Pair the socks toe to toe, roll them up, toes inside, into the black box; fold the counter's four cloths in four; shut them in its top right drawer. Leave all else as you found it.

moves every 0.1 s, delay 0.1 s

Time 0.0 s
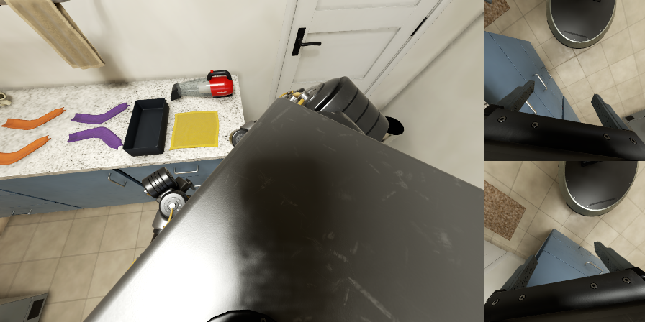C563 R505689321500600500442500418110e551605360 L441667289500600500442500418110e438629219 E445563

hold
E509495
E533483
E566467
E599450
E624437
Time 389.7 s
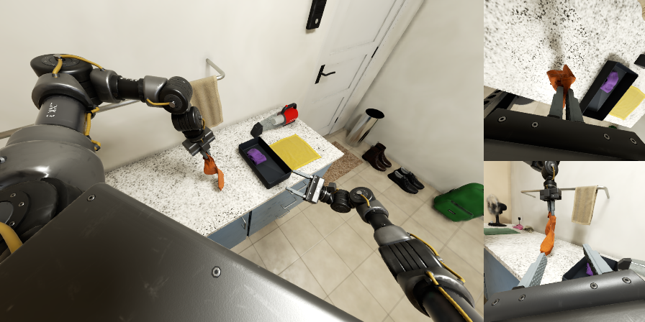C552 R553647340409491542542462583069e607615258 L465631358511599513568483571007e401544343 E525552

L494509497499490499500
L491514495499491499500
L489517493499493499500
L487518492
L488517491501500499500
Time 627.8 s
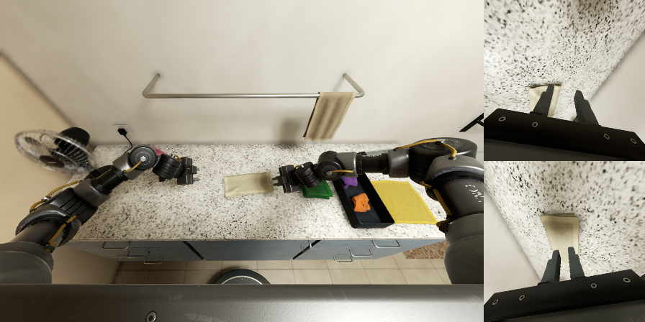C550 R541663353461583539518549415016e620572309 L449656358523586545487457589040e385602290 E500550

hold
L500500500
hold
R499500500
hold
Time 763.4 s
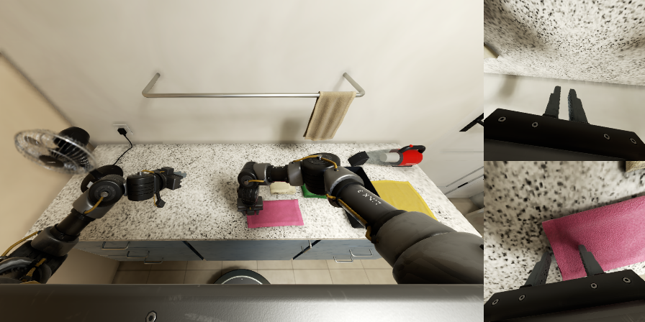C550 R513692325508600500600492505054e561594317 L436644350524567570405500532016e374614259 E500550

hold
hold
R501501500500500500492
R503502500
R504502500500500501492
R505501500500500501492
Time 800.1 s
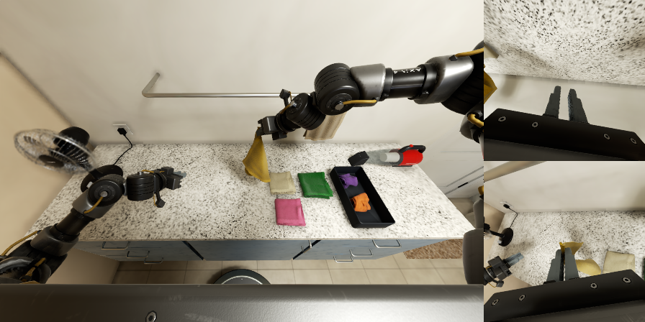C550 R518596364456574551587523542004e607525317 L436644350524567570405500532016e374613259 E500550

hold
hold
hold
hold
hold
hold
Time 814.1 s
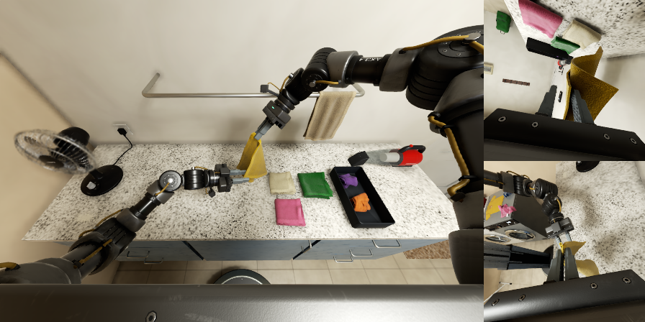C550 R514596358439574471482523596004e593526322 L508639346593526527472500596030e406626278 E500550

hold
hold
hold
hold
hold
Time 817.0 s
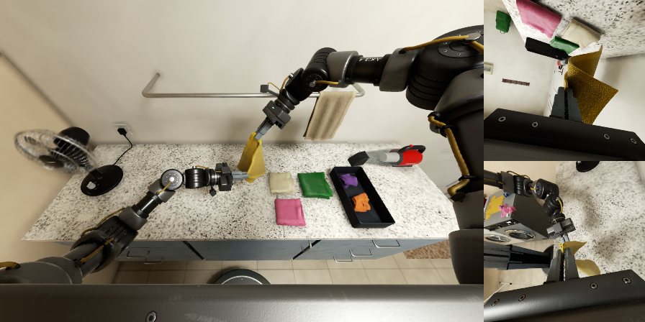C550 R514596358439574471482523596004e593526322 L508640347593526527472500596003e407626279 E500550

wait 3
R501501500499504499500 L498500500500500501500
R501501500497509499500 L497501500500500503500
R502501499496511499500 L496500500500500504500
R503501499496511499500 L496500499501500504500
R503501499497511498500 L496500499501500504500
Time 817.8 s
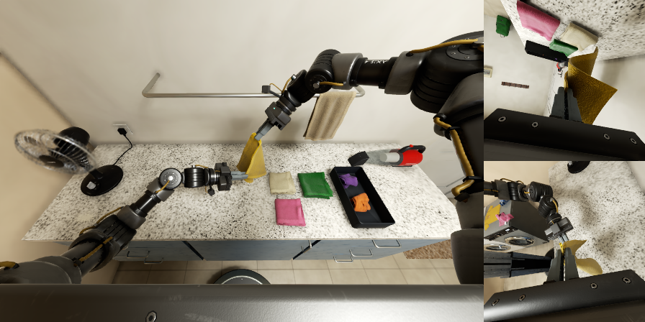C550 R515597358437574475494527596004e596527321 L507640347592530527472499596003e406625280 E500550

R502501500497512498500 L496500499501500504500
R502501499496512498500 L495500500500500504500
R503501499496512498500 L495500500500500504500
R503501499496513498500 L495500500500500504500
R503502499496513499500 L495500499501500504500
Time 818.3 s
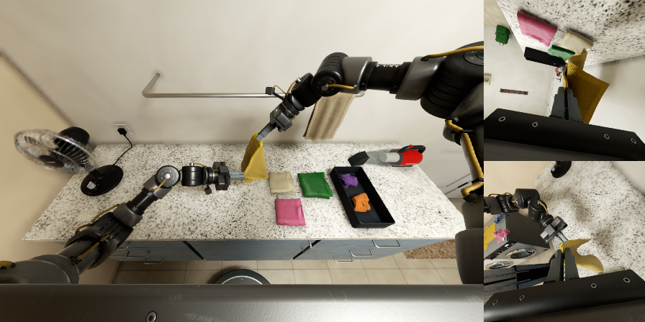C550 R516598357436575484516533593004e603529319 L505640347589536527472496596003e404623281 E500550

R503502499496513499500 L495500499501500504500
R503502499496513498500 L494499499501500505500
R503502499496514498500e510499495 L494499499500500505500
R503502498496514498500 L494499499500500505500
R504502498496514498500 L494500498501500505500
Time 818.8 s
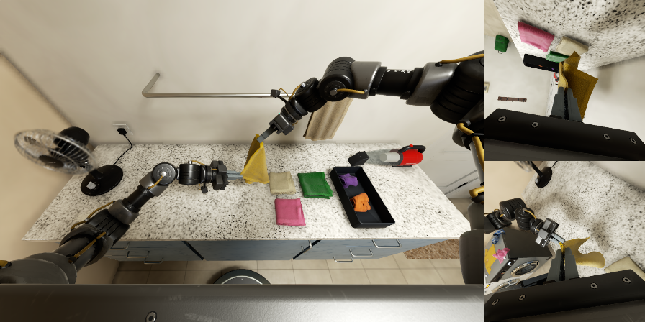C550 R518599357435576495539539584004e608531317 L502640346586543527473493596003e401621282 E500550

R505503498495515498500 L493499498501500505500
R505503497495516498500 L493499499501500505500
R505504497495516498500 L493498499501500505500
R504504497495516498500 L493498498500500505500
R504504497495516497500 L492498497500500506500
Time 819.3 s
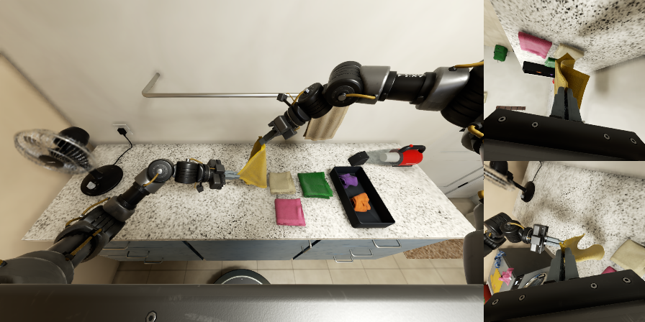C550 R520601356438578506561544566004e613532315 L498639346582550528473489596003e399618284 E500550

R505505496495516497500 L491498497501500506500
R505505495495517497500 L491497497501499506500
R505506494495518498500 L492497497501500506500
R506506494495518498500 L492497497501500506500
R506507494494517497500 L492496496500500506500
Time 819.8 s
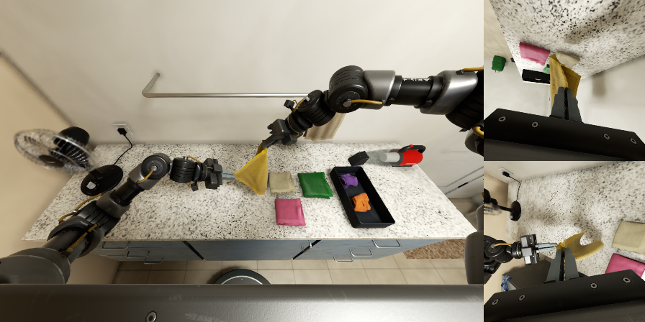C550 R523604353445582517580545539004e615533314 L494638344576559529474485596003e396615286 E500550

R505507493494517497500 L492496495500500506500
R504507492495518497500e495495502 L492495495501500506500
R504507492494518498500e495495502 L492495495501500506500
R505508492493518500500e498498501 L492495494500500506500
R505508491493518502500 L493494494500500506500
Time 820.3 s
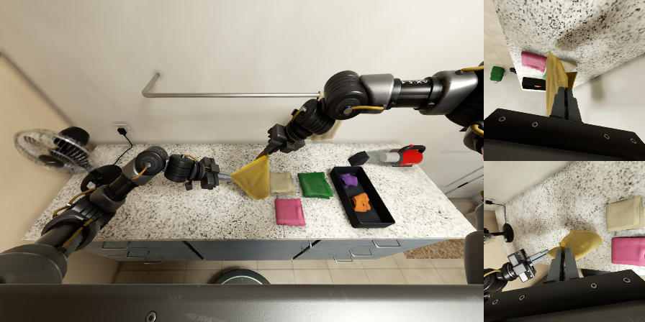C550 R525607350455586524589544506004e614532315 L490635341569566530476482595003e393610289 E500550

R505509490493517503500 L494494494501500506500
R504509490493517503500 L494494494501500507500
R504509489492517503500 L493494493501500507500
R502508489492517503500 L493494493501500506500e496483512
R502508489493517503500 L494494492500500506500e495481513
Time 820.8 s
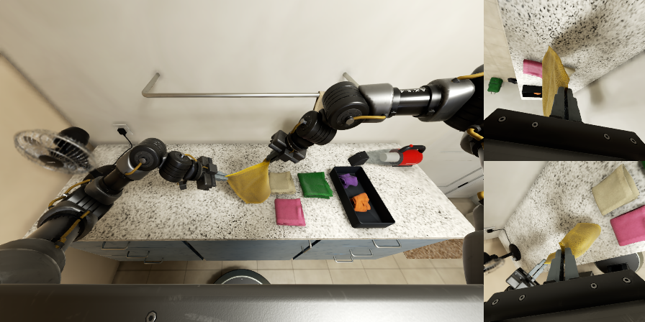C550 R528612344459587526583548472004e614534315 L486632338561573531478478595003e392605294 E500550

R502508489493517503500 L495494492500500506500e498480514
R502508488493516503500 L496495492500500506500e499481513
R502508488493516503500 L496495492500500506500e500482513
R501508489494515503500 L496494492501501505500e501482512
R501508489494515503500 L496495492501501505500e501482512
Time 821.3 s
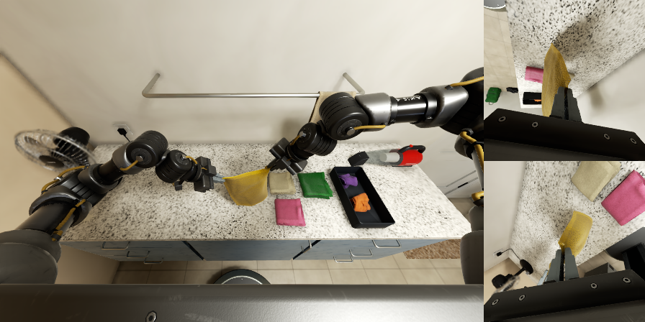C550 R529617339462588527568547443004e614536315 L483630334553579532480475595003e391595301 E500550

R501507488494515503500 L496495491500500505500e503481513
R501507488493515503500 L497495491500500505500e505479514
R500507489493514502500 L498495492500500505500e506482513
R500506489494513502500 L498496492501500505500e507480513
R500506489495513502500 L498496492501500505500e508479513
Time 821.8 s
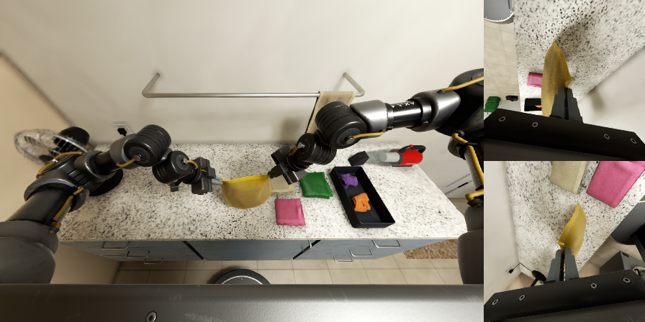C550 R529620333465590527547541422004e612538317 L482627330546583533482473595003e392585307 E500550

R500506489495513503500 L497496492500500505500e508479513
R500505489494512503500 L498496491500500505500e508476514
R500505489494512502500 L498496491500500505500e509476513
R500505490495512502500 L499496492500500504500e509476511
R499505491495512502500 L498497493500500504500e511476510
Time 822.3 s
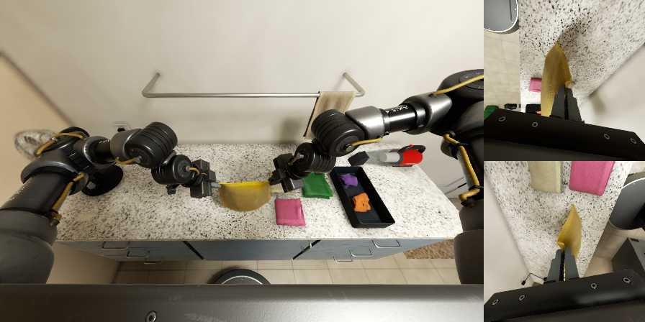C550 R529624327467591526526535410004e609539318 L481625325538586534484470594003e396574314 E500550

R499505490495511502500 L498497492501500504500e511476511
R499504491496511502500 L498497492501500504500e514477510
R500504490496511502500 L499497492500500504500e513477510
R500504490495511502500 L499497493500500504500e514477509
R500504491495510502500 L499498493500500504500e515477508
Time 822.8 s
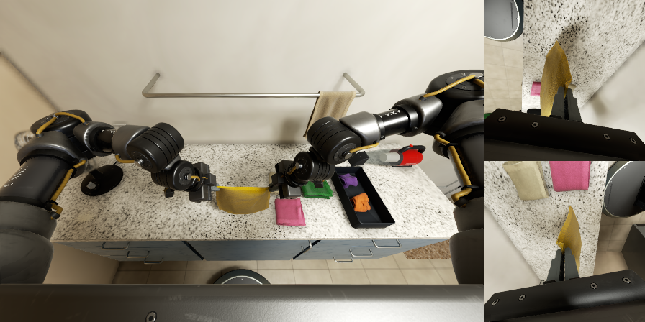C550 R529626322468592525505528404004e606540320 L480624321532588534486469594003e402561319 E500550

R500503492496510502500 L499498493500500504500e515479508
R500502495497506501500 L499498495
R500501497
L499500500
hold
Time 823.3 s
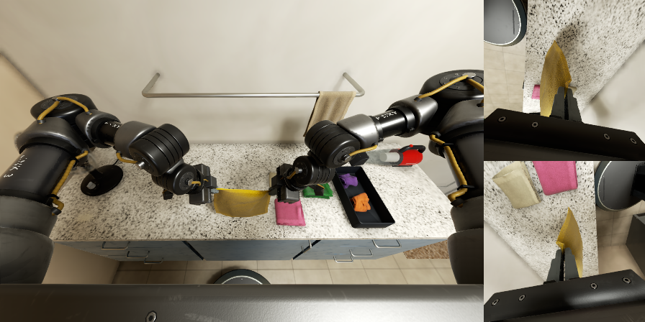C550 R528627319469592523494523403004e604540320 L479623319528590534487468594003e408553322 E500550

hold
R500500500500501500500
hold
hold
hold
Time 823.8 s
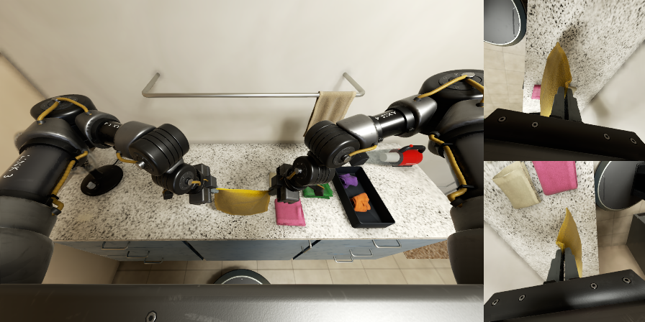C550 R528627319469592524494523403004e604540320 L479623319528590534487468594003e408554322 E500550

R500500500
hold
hold
hold
hold
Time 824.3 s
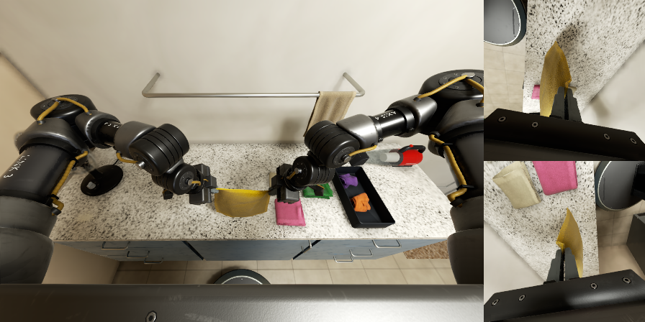C550 R528627319469592523494523403004e604540320 L479623319528590534487468594003e408554322 E500550

hold
hold
hold
hold
hold
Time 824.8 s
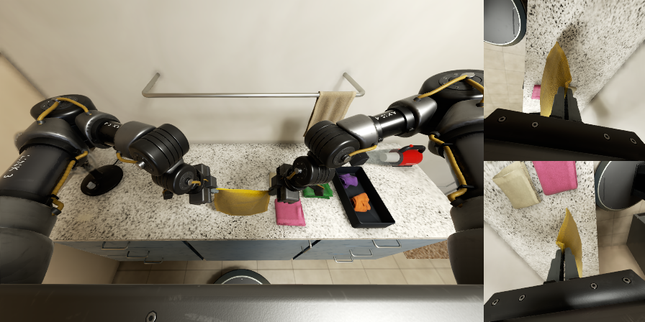C550 R528627319469592523494523403004e604540320 L479623319528590534487468594003e408554322 E500550

hold
hold
hold
hold
hold
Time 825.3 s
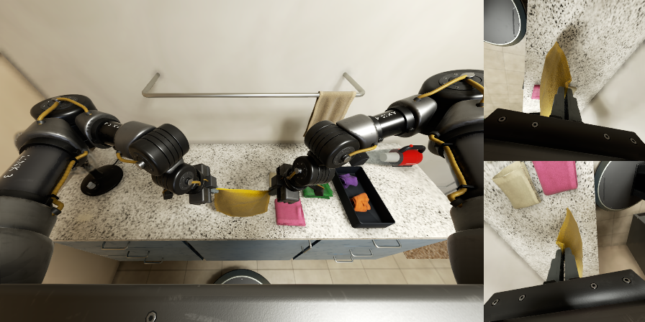C550 R528627319469592523494523403004e604540320 L479623319528590534487468594003e408554322 E500550

hold
hold
R501505500500500498500 L500506500500500502500e506496502
R502510501500500496500 L500512500500500504500e513491504
R502513501500500495500 L500515501500500505500e516489505
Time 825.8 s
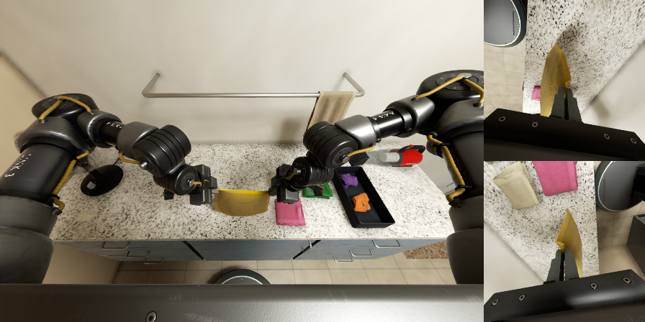C550 R529629319471593523494523403004e604541321 L480625319527590534488468594003e409553323 E500550

R502513501500500495500 L499515501500501506500e517491505
R502514501500500494500 L499516501500501506500e518492505
R503514501501500494500 L499516501500500506500e520493506
R502514503501501495500 L499516503501500505500e518495503
R502515506500501496500 L499516506501500504500e510501503
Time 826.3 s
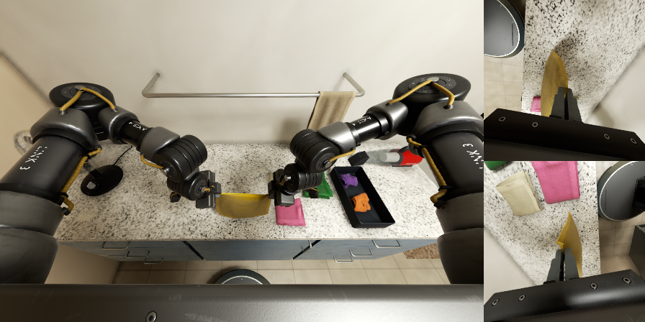C550 R530637320481595524497524403004e595545324 L480635320517592534492466594003e420549325 E500550

R501515511 L499515511e499508500
R501514514501500499500 L499515514
R501514516502500499500 L498515515
R500512518 L498512517501500500500
R500512519502501500500 L499512519
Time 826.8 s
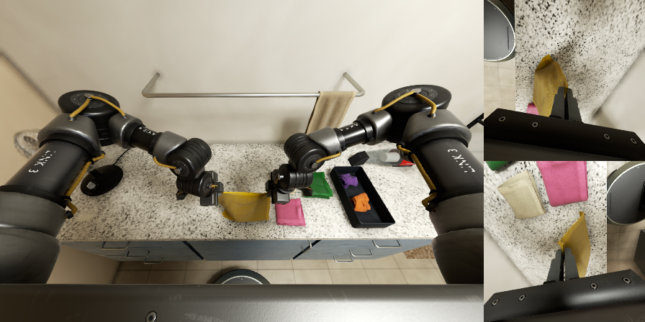C550 R530644326483595525497525403004e594549324 L479641326515593535493466594003e418553325 E500550

R501510521502501500500 L499510521501500501500
R501510522502501499500 L499509522
R501510523502500499500 L499510522502499501500
R501511523502500500500e500506499 L498511522
R500512521502501500500 L498512521
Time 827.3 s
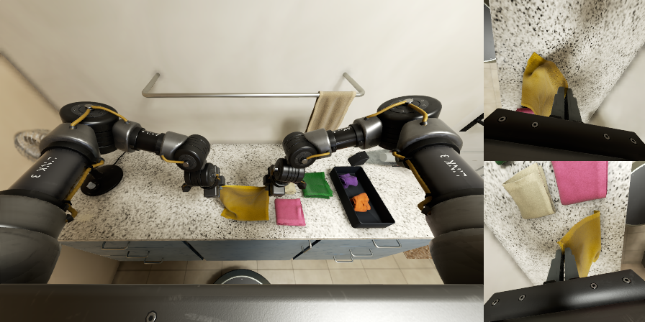C550 R529650338484595528497528404004e595555324 L479647337514592537492464593003e414559324 E500550

R500513520503501499500 L498513520501500500500
R501513519 L499514519
R501514519502500500500 L499514518502500501500
R501514518502500500500 L499514518
R501513517502501499500 L499513517e501507499
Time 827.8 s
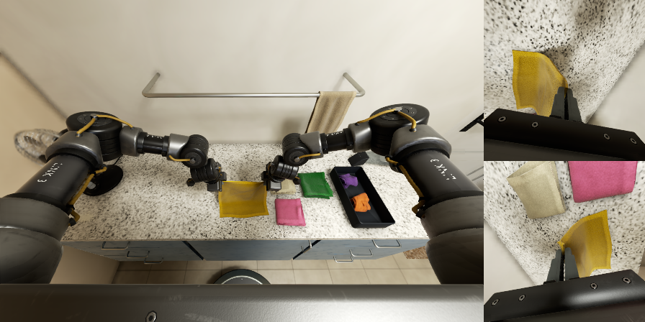C550 R529657348484594531497531405004e594560324 L479655348513591538493462592003e413565323 E500550

R501513516502501499500 L499514516e502507499
R500513515502500500500 L498513514501500500500e503507499
R500513514502500500500 L498513513
R501512513502501500500 L499512513501500501500
R501511513502501499500 L499512512501500501500
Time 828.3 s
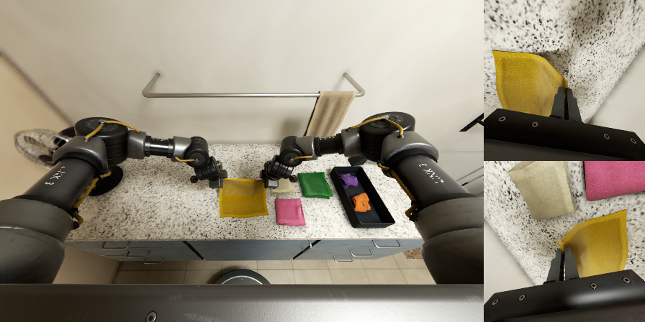C550 R529664356485593534496534406004e592565324 L479662356513591539493462592003e415568322 E500550

R502511512502500499500 L499511511
R501511512502500500500 L499511511501499500500
R500510512 L499511511
R501509510502501499500 L499510510501500500500
R501506506 L499506506
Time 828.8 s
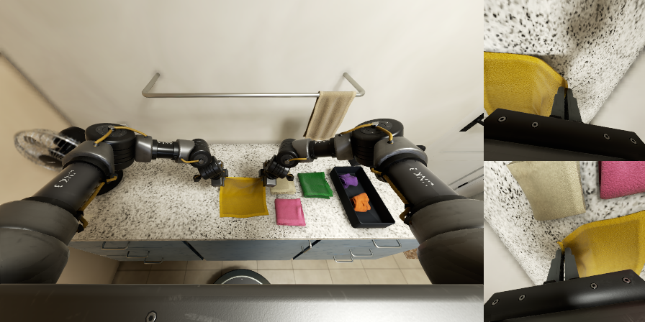C550 R529670362486592536496536407004e589570323 L479668362512591540492461592003e417573322 E500550

hold
hold
hold
R501499496501500500500 L499499494501500501500
R501499492502500500500e505499499 L499499488502499501500
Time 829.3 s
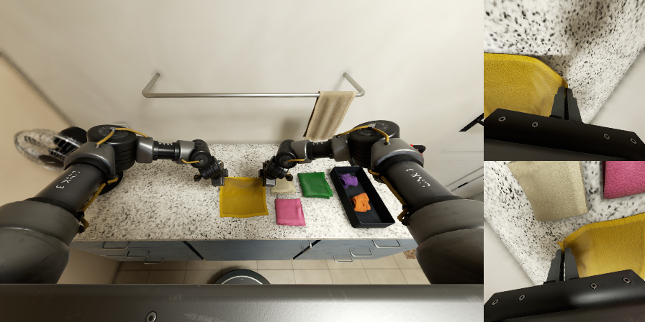C550 R529671363486592537496537407004e588571323 L479669363512590541493460591003e417574322 E500550

R501499489503500500500e505499499 L499499485503499500500
R501498488503500500500e505499499 L499498485503499500500
R501498488503500500500e505499499 L498498484503499500500
R501499487503500500500 L498499483503498500500
R501502487504500500500 L499502483504498501500
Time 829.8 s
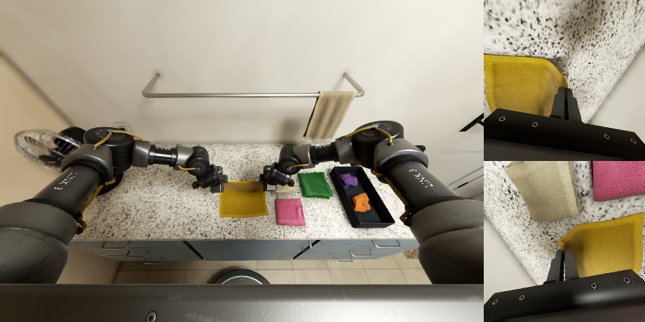C550 R529671357486590542496541409004e590571323 L478668355512588545491455589003e415575321 E500550

R502505486505500500500 L500504483505498501500
R502506485507500500500 L500507482506499501500e503509498
R502508484507501500500 L500509482506499501500
R502509483508501500500 L500510481507498500500
R501509483508501500500 L499511481507498500500
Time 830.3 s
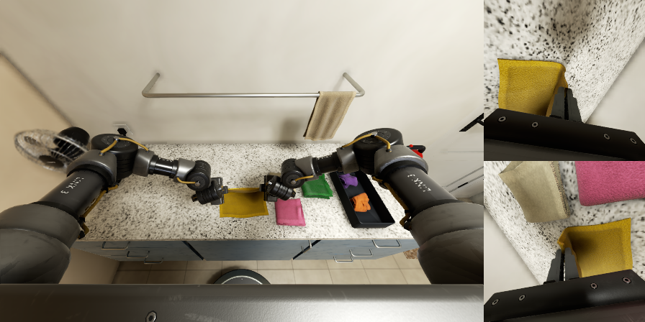C550 R529674349485585550496550414004e592575321 L479671345509584554489447584003e415579319 E500550

R501509484508500500500e505518492 L499512482507498501500
R501511485508500500500e507521490 L500513482507498501500
R502512485507501500500e504519491 L500514483507499501500
R502512486507502500500e500517493 L500514485507499500500
R502511487507501500500e497515494 L500513486506499500500
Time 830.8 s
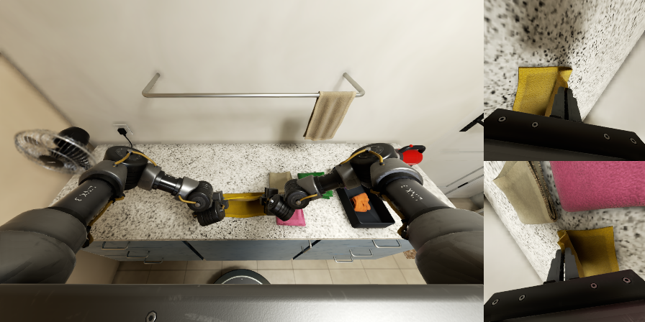C550 R529679341485578561495561421004e595585317 L479678336507576564487437577003e418588316 E500550

R501511488507501500500e494513496 L500513486506499501500
R501510490506501500500e490510498 L499513487506499501500
R501510490505501500500e485509500 L500513488505499500500
R502510491504501500500e482507501 L500512490504499500500
R501510492504501500500e482507501 L499512491503500501500
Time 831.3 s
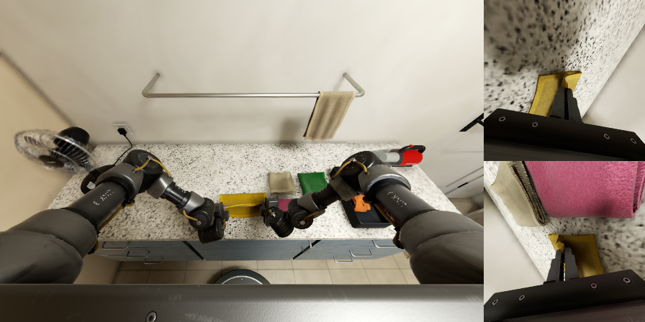C550 R530685335486571569494569428004e591591315 L479685329506570571486430570003e427592316 E500550

R500510492504501500500e489515495 L499511491503500501500
R501509493503501500500e499521488 L499511492503499500500
R502506495502501500500e501516490 L500507495502499500500
Re499506497
hold
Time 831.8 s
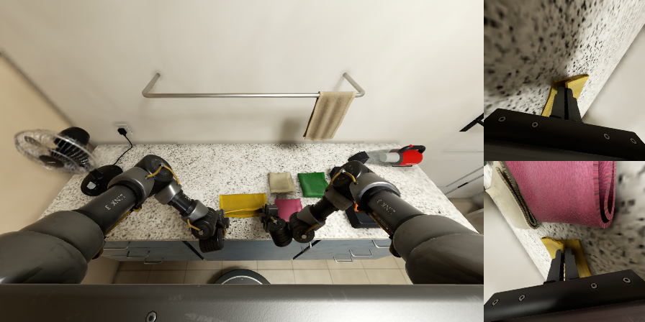C550 R530689332487568572493572431004e587598312 L479689326506567574486427567003e434596315 E500550

L498500500
R500499501501500500520 L498500500500500500513
R501498500
R502496498e503500499 L500498499
R500495498
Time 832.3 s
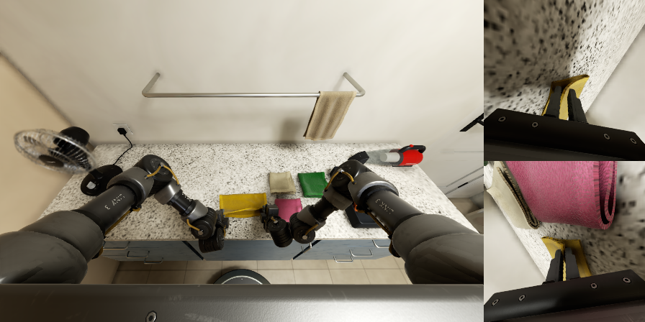C550 R530689332486567573493573431013e586598312 L479689326506567574486427567016e434596315 E500550

R500496498 L501498499
R499497499500500500500
hold
hold
hold
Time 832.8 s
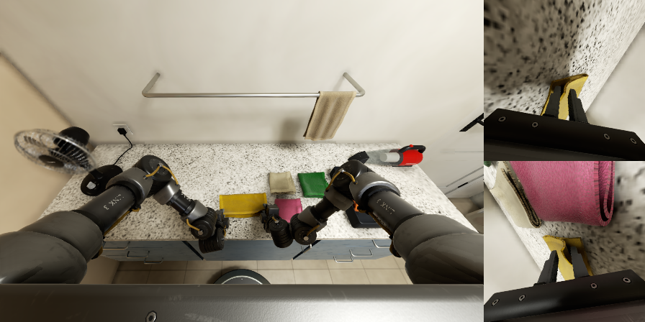C550 R530687331486568573493572431024e587598312 L479689325505567574486427567016e433596314 E500550

hold
hold
hold
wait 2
R500492491e508511490 L499493491
R502485483e514520484 L498485484
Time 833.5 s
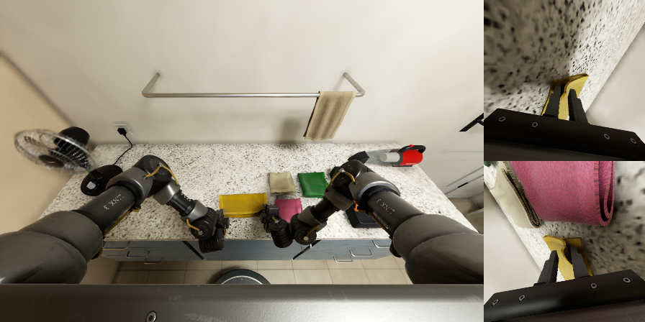C550 R530687331486567573493573432024e587598312 L479688325506567574486427567016e433596314 E500550

R505482484497498500500e525513483 L492481486498501499500
R502482491495495499500e536500487 L487480494495502499500
R499484497493494499500e544495484 L484481500493503498500
R498486499492493500500e545499478 L483483503493503498500
R498486500492492500500 L482483504494502498500
